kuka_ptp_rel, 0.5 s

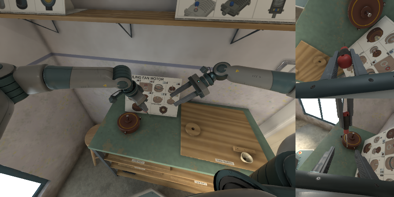R joints 83 79 -92 113 -49 51 -67, 511 -298 1149, 13 77 -62, 99 -17 0, 60. L joints 93 12 -97 109 -101 65 33, 535 -124 1115, 15 -33 -93, 92 40 0, 33. Torso joints 865. Base. Camera 134 -27 1593, 68 -21 -70, -29 -96 0

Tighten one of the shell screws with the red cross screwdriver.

R: PTP_REL {A1 -0.01, A2 0.01, A3 -0.01, A4 -0.02, A5 0.02, A6 0.00, A7 -0.05}
L: PTP_REL {A1 -0.05, A2 4.39, A3 -2.05, A4 2.34, A5 1.18, A6 6.32, A7 15.10}
L: GRIP(22.8)
